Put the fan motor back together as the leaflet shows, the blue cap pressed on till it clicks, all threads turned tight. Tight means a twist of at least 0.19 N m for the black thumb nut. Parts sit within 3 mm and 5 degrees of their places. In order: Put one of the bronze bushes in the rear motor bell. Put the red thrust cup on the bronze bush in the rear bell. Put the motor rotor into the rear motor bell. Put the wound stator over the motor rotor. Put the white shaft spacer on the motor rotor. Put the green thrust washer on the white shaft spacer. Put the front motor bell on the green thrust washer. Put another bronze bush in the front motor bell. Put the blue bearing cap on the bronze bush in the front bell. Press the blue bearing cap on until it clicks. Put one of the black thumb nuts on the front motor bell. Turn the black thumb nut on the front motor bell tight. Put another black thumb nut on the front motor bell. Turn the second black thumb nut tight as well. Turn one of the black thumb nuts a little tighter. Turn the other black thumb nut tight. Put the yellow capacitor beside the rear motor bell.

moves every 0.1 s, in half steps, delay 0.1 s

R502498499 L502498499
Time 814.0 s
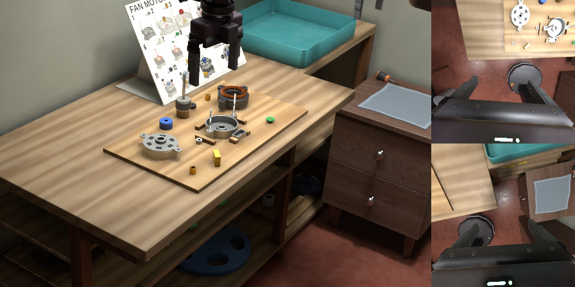C530 R626679763500600500568500574110e659637680 L508658595500600500568500574110e530537543

B502503501
B506511503
B512521506
B518531509
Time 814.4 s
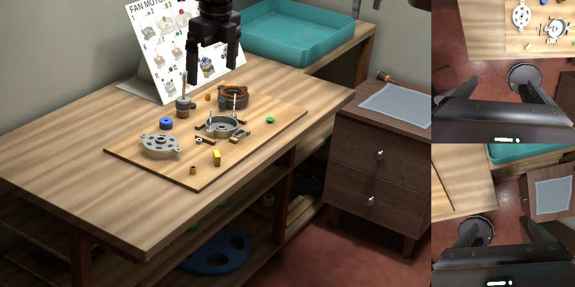C530 R623679763500600500567501574110e656637680 L506657593500600500567501574110e528537542

B523540511
B526547513
B529552514
B530554515
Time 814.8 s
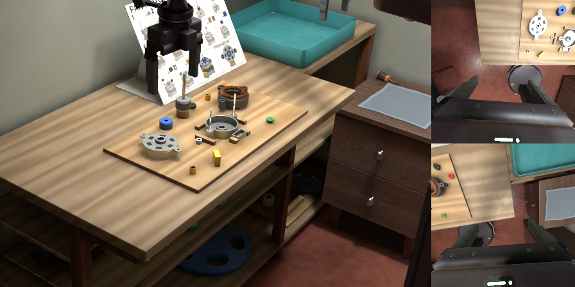C530 R595679755500600500565500576110e635637674 L485658581500600500564500576110e511537533

B530555515
B529553515
B528550514
B525544513
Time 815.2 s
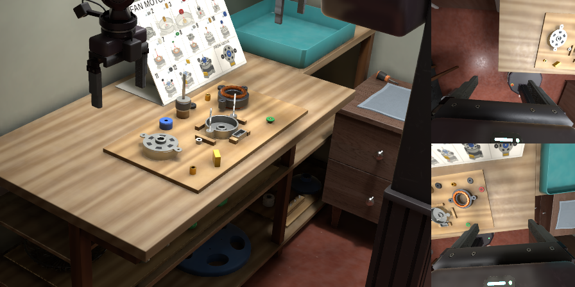C530 R565678744500600500561500579110e605637664 L462658567500600500561500579110e488537517

B521538511
B517529508
B511519505
B505509503
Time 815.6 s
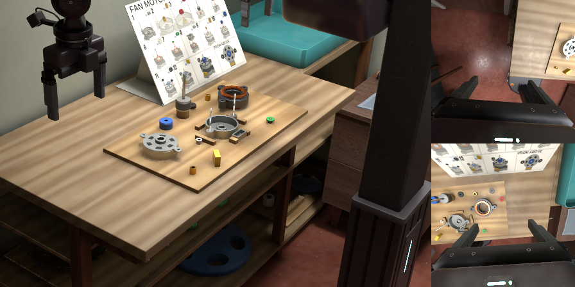C530 R539678734501600500558500581110e584637657 L443659553501600500558499581110e472537505

hold
hold
hold
hold
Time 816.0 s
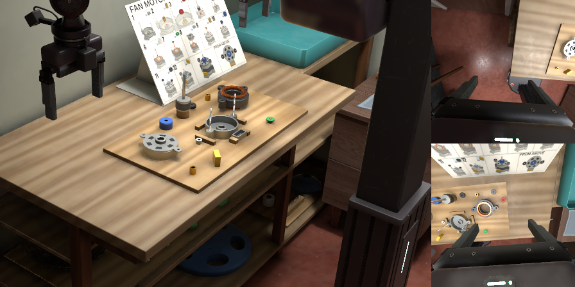C530 R539679734500600500558500581110e581637656 L443658553500600500558500581110e470537504

hold
hold
hold
hold
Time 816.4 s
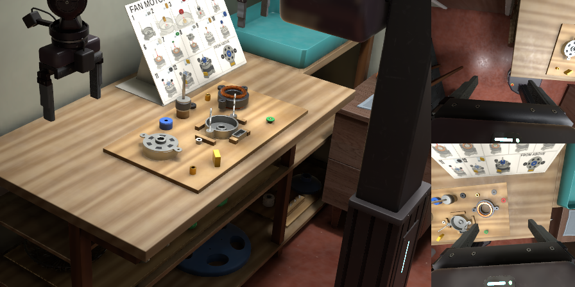C530 R538678734500600500558500581110e581637656 L442658552500600500558500581110e470537504

hold
R499502494500494500500
R492504486500486500500
R484508474500476500500
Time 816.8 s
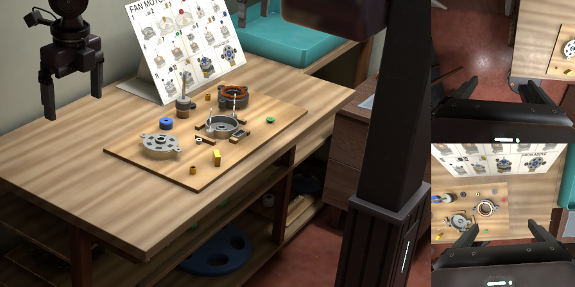C530 R538679733500600500555500583110e581637655 L443658552500600500558500581110e470537504

R477510464500468500500
R475512459500462500500
R474514457500458500500
R473516455500456500500
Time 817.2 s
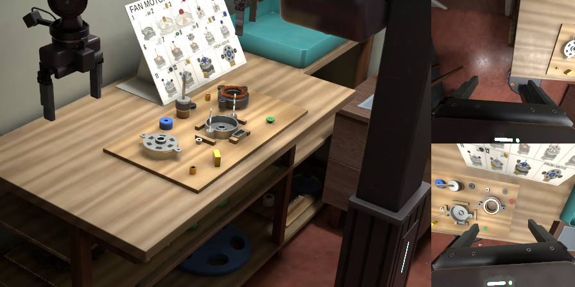C530 R532681726501600500532500595110e581639651 L442658552500600500558500581110e470537504

R471514456500456500500
R472514458498458501500
R472516458498458501500
R471514456501458502500
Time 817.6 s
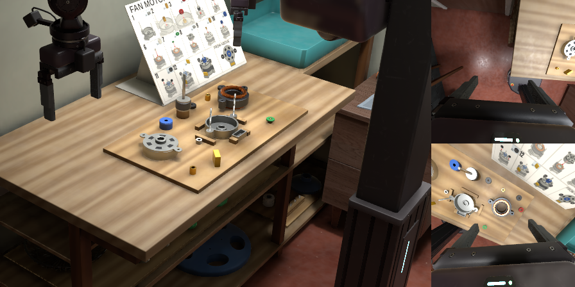C530 R526685716501600500499500600110e581641645 L442658552500600500558500581110e470537504

R471514456501458502500
R471516456500458500500
R475514459500458500500
R477512462498462501500
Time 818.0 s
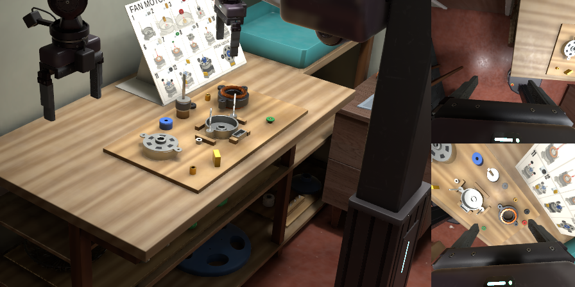C530 R519689706501600500466500594110e581642641 L442658552500600500558500581110e470537504

R479512468498468501500
R487508475500476500500
R493504485500486500500
hold
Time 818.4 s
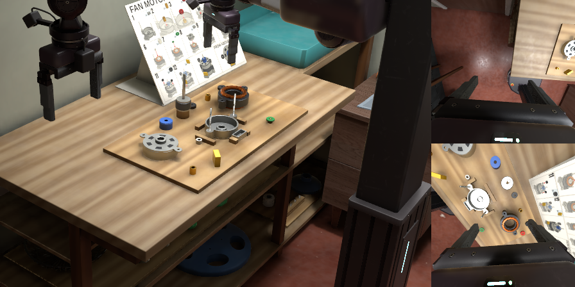C530 R514691700501600500446500584110e580643638 L442658552500600500558500581110e470537504

R502500499
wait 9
R504498500
hold
hold
hold
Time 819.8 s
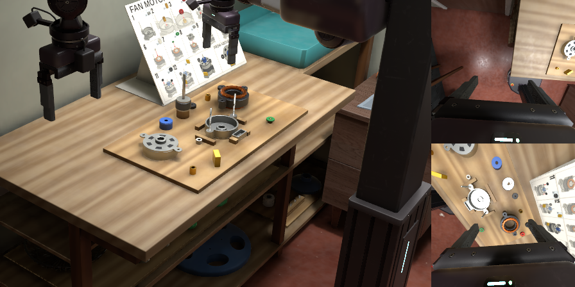C530 R514691699500600500446500584110e580643638 L442658552500600500558500581110e470537504

R502502505500500500460
R500508515500504500460
R496518530500512500460
R494528540500518500500
R492534552501522502500
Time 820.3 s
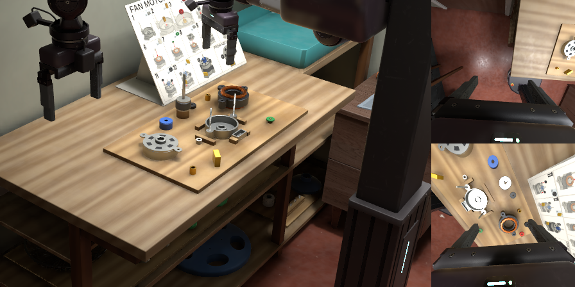C530 R513693703501600500449501586109e579642641 L442658552500600500558500581110e470537504

R490538557501524502460
R491536554500524500460
R492530545500520500464
R497520532503514501500
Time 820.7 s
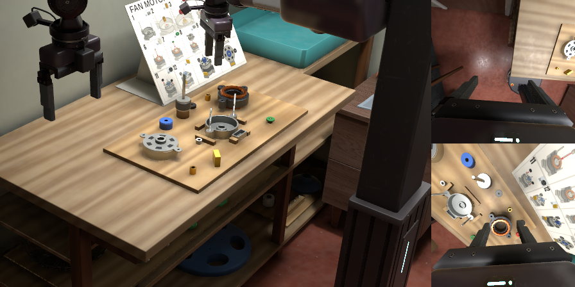C530 R511702714501600499465501594051e574637650 L442658552500600500558500581110e470537504

R499512518503508501500
R501504506501504502500
hold
R502498499
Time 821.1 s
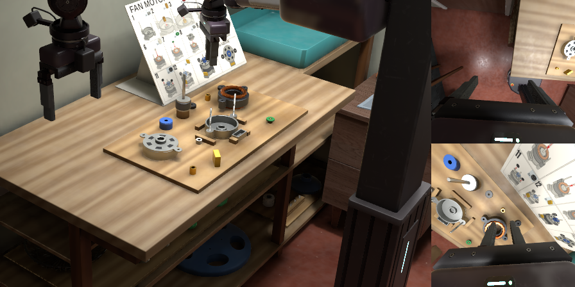C530 R510705719500600500472500596030e571635654 L442658552500600500558500581110e470537504

hold
R503500501
R502508499e495506504 L503508501e496510506
R504522498e495522504 L502524499e496526506
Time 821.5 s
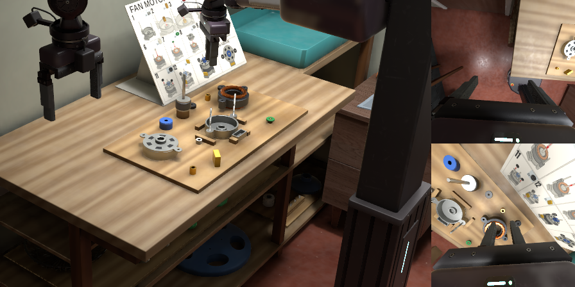C530 R510705719500600500473500596030e571635654 L442658552500600500558500581110e470537504

R504538498e495534504 L502538499e496538506
R502548499e494536505 L502546499e495546509
R502548499e494536507 L502546499e494546507
R502540499e494536505 L503540501e496542506
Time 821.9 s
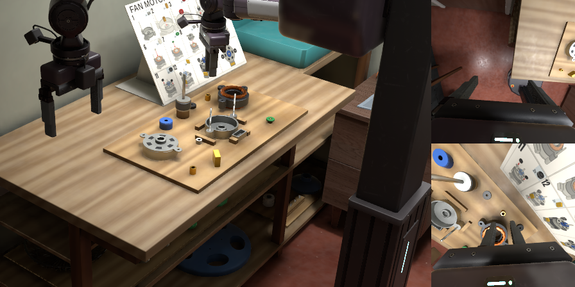C530 R510714719500600500473500596030e571642654 L442667552500600500558500581110e469545504

R503536501e495536504 L504536500e496540506
R502536499e495536504 L504536498e498540505
R504530500e495538504 L504530498e502536504
R502514499e497528503 L502514499e502524504
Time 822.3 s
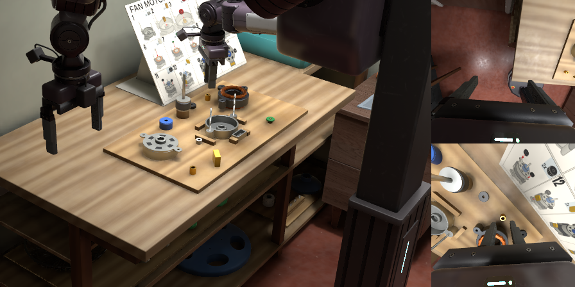C530 R510724719500600500473500596030e571651654 L442677552500600500558500581110e469554504

R502502499e495508504 L502502499
hold
hold
hold
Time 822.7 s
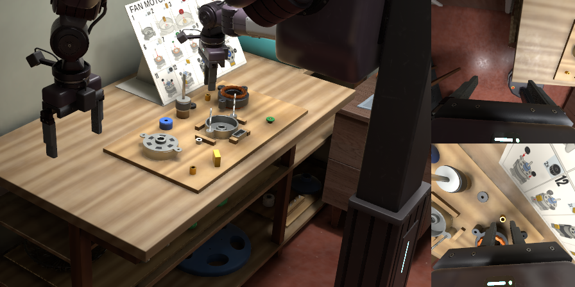C530 R510725719500600500472500596030e571655654 L442678552500600500558500581110e470557504

R500518500
R499536498
R501534497
R502522499
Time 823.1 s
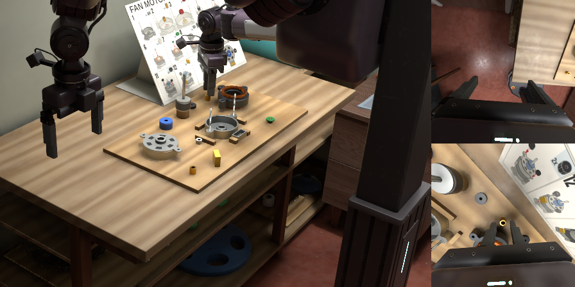C530 R509730719500600500473500596030e571654655 L442678552500600500558500581110e470557504

R502510499
R502502499
hold
hold
R504498498500500500482
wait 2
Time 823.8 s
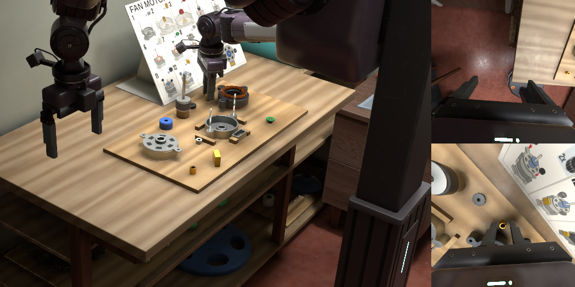C530 R509732719500600500473500596030e570653656 L442678552500600500558500581110e470557504

R502500499
hold
hold
R503492497
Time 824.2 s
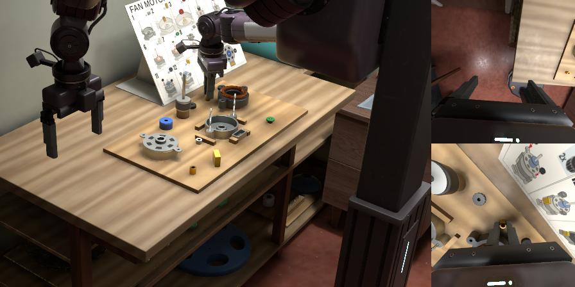C530 R509732719500600500473500596015e570653656 L442678552500600500558500581110e470557504

R504480489500498500500
R507468473500494500500
R513462450500492500500
R519468426500490500500
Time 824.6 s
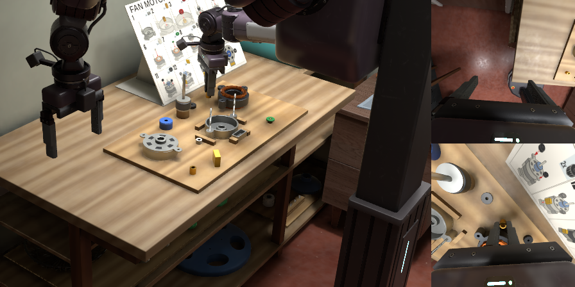C530 R510727715500600500470500595015e572656652 L442678552500600500558500581110e470557504

R523482404500488500500
R523492395500486500500
R524498393497488499500
R523500400497490499500 L503498501
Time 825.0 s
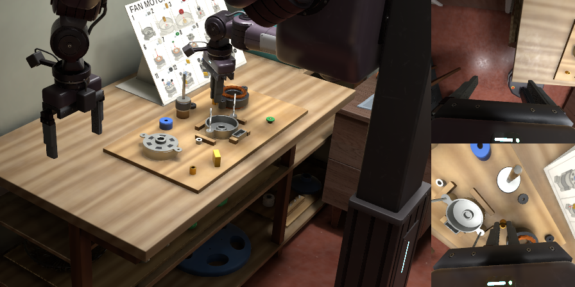C530 R515723694500600501461499592015e583663638 L442678552500600500558500581110e470557504

R521500410500490500500
R516500429500492500500
R512500453498494501500
R509500476
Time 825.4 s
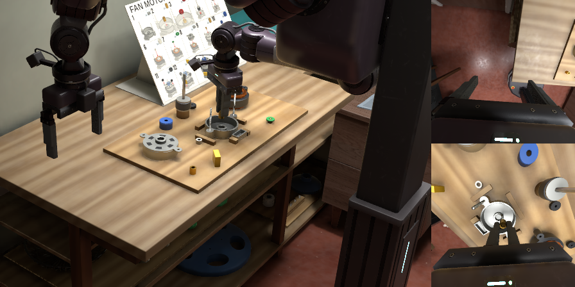C530 R518723676500600501455499589015e594665627 L442678552500600500558500581110e470557504

R505500491
hold
hold
hold
hold
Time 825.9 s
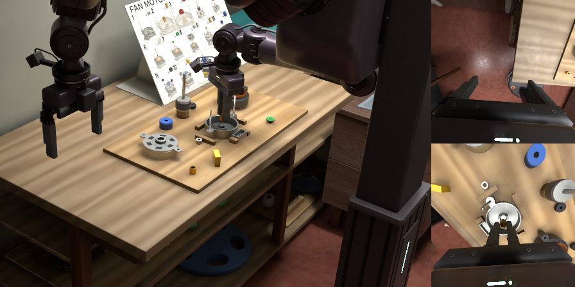C530 R519723674500600500454500589015e595665625 L442678552500600500558500581110e470557504

hold
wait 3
R502510499
R500520500
R501522502
